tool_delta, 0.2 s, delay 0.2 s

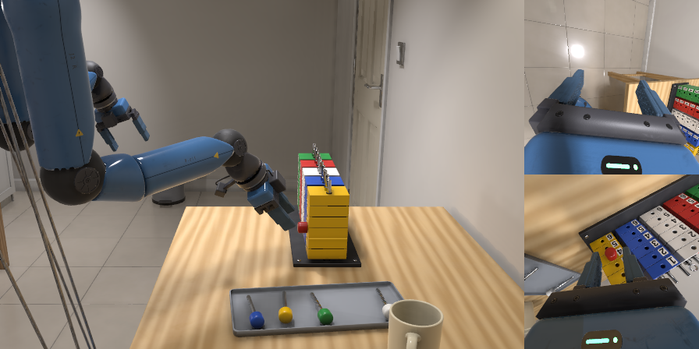R 55 420 1096, 55 77 32, 0 -39 92, 39. L -384 345 1512, 36 88 31, 93 -33 -14, 94. Base. Camera 529, 0 28 96, 100 0 0

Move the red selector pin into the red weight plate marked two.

R496496537491506506495 L500500500 B500500500
